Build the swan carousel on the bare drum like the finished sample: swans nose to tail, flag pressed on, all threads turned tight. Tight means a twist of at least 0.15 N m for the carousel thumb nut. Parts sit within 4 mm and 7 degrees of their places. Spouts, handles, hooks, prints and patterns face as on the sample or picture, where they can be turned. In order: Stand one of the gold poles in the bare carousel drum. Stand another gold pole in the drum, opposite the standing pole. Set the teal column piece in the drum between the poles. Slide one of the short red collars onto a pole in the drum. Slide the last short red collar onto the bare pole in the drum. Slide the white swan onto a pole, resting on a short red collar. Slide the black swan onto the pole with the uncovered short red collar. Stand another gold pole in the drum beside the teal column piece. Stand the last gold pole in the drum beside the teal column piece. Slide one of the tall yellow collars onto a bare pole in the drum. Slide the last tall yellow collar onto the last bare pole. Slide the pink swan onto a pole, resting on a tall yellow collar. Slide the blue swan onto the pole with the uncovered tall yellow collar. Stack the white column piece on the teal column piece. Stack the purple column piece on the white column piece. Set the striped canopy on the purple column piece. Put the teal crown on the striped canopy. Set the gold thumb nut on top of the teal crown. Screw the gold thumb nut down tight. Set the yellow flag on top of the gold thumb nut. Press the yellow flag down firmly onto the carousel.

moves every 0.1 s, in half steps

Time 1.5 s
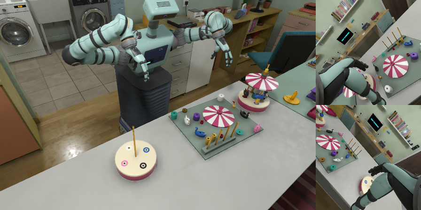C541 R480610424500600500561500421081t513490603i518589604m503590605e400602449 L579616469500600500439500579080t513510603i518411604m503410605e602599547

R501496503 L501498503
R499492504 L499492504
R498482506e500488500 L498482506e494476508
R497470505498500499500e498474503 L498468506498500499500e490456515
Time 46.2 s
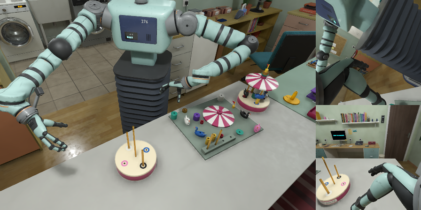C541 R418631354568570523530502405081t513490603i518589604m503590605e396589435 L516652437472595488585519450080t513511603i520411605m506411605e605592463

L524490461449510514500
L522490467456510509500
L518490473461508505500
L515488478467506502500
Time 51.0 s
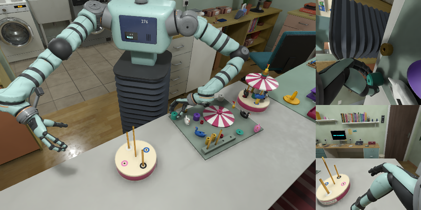C541 R418631354568570523530502405081t513490603i518589604m503590605e396589435 L522672426453581464561500421031t513485605i520439606m505443606e602607470

Li500503499
L499488502m500502499
L499474502i500503499m500504499
L493446496t500494499
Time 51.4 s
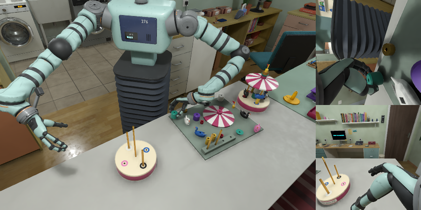C541 R418631354568570523530502405081t513490603i518589604m503590605e396589435 L522669426453581464561500421028t513482605i520440605m505442605e603605469

L487422487i500504500
L477414470500502500500t500493499
L465416455t501492499m500504499
L460420444t501491498i499504499
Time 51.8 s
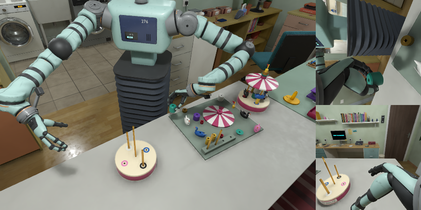C541 R418631354568570522530502405081t513490603i518589604m503590605e396589435 L518652420453581464560500420028t513482605i520440606m505442605e603598461

L460424442i499505499m500505498
L459424443
L456424444e467484434
Re500500500 L457424442
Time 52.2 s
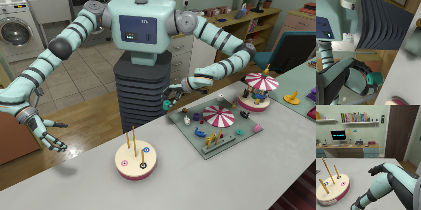C541 R418631353567570523530502405081t513490603i518589604m503590605e397589435 L509636406453581465560500420027t513482604i520441605m505443605e597595447

L459424443
L457426442
L456430439
L453442434
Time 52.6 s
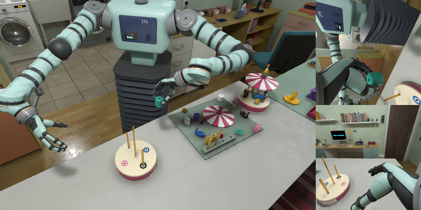C541 R418631353568570522530502405081t513490603i518589604m503590605e396589435 L499620392453581465560500420027t513482604i520441605m505443605e587591434

L447458428
L444476422
L444490419
L443498420
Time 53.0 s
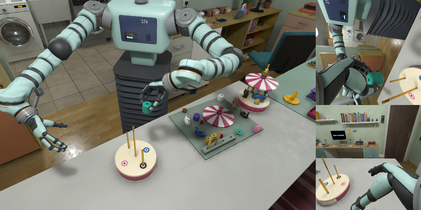C541 R418631353567570522530502405081t513490603i518589604m503590605e396589436 L488614375453581465560500420027t513482604i520441605m505443605e570590420

L445498424
L459498443
L474498463
L490500483
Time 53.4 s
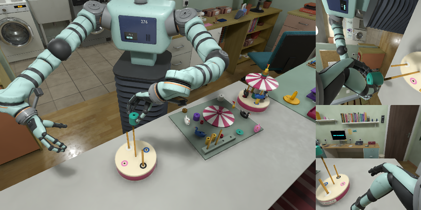C541 R418631353568570523530502405081t513490603i518589604m503590605e396589436 L478614361453581465560500420027t513482604i520441605m505443605e555588413

hold
hold
hold
hold
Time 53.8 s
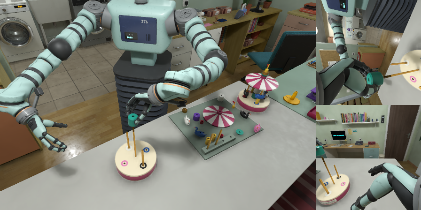C541 R418631353568570523530502405081t513490603i518589604m503590605e396589436 L478615361453581464560500420027t513482604i520441605m505443605e554588413

hold
L499502502504500498500
L500506500508500496500
L500508500508500496500
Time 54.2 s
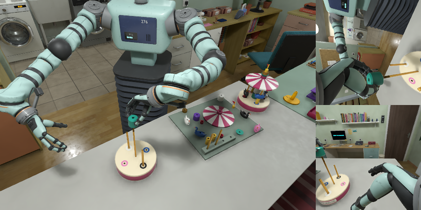C541 R418631353568570523530502405081t513490603i518589604m503590605e396589436 L478616360455583468560502420027t513482604i520441605m505443605e552588413

L500512500
L501516503
L499522504
L501540503e493516503
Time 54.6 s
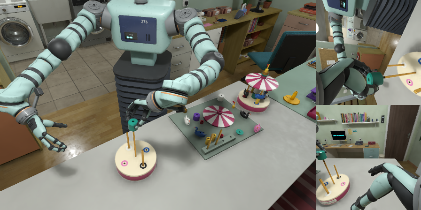C541 R418631353568570523530502405081t513490603i518589604m503590605e396589436 L478621360455584468560502420027t513482604i520441605m505443605e551590413

L503556502t499491498m500504499
L503570502
L503578502
L503580502
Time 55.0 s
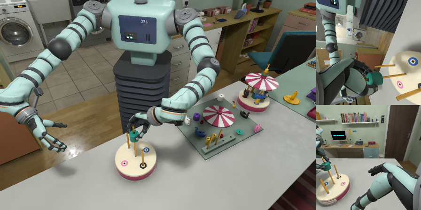C541 R418631353568570522530502405081t513490603i518589604m503590605e396589435 L478638360455584469560502420027t512481604i520440606m506442605e549597414

L502582504
L503580502
L503574502
L503562502t502492499
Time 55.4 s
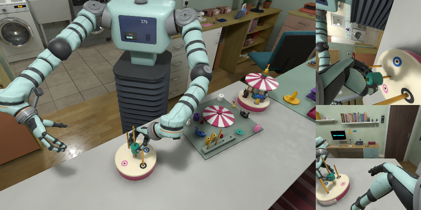C541 R418631353568570522530502405081t513490603i518589604m503590605e396589435 L478655360455584469560503420027t512481604i520440606m506442605e544605417

L503548502
L503534502
L503522502t501494499i499504499m500504499
L503510502t500498500i500501500m500501500
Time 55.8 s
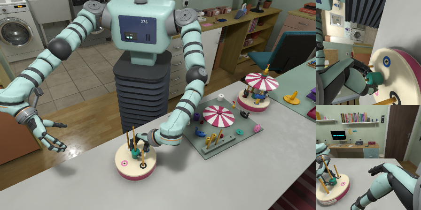C541 R418631353568570523530502405081t513490603i518589604m503590605e396589435 L478663360455584469560502420027t512481604i520440606m506441606e540608418

Lt500501500i500499500m500499500
Lt500502500i500499500m500499500
Lt500502500i500498500m500498500
L501498503t500503500i500498500m500498500
